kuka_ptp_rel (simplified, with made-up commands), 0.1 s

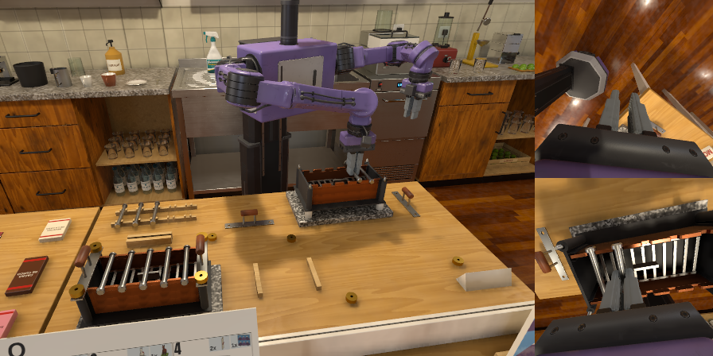R joints 99 26 76 101 67 95 67, 462 -40 131, 0 -1 -100, -38 -93 1, 9. L joints 107 88 83 131 -42 -121 -2, 370 331 213, 0 0 -100, 100 6 0, 18. Torso joints 752. Base. Camera 1112 -771 636, -73 47 -49, 54 84 0

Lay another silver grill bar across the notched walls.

R: PTP_REL {A1 -0.55, A2 -0.13, A3 0.03, A4 -0.30, A5 -0.38, A6 -0.14, A7 -0.02}
R: GRIP(0.0)
L: PTP_REL {A1 -0.10, A2 -0.11, A3 -0.08, A4 -0.16, A5 -0.17, A6 0.16, A7 -0.15}
